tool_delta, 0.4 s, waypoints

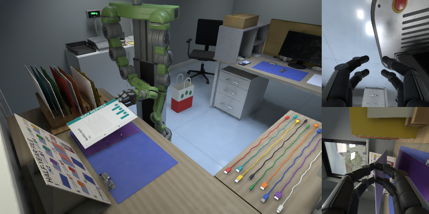R -234 595 972, -72 -17 -67, -19 98 -4, 0, tips 18 -6 147, 18 6 145, -18 6 145, -18 -6 146. L 34 1172 1344, 26 94 24, -71 2 70, 29, tips 18 23 146, 18 -22 147, -18 -22 147, -18 22 147. Base. Camera 1576, 1 55 84, 100 -1 0

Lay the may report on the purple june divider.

R495519484495503502500t500528481i500465475m500465476r500537473 L500500500500500500501t500500501i500499500m500499500r500501500
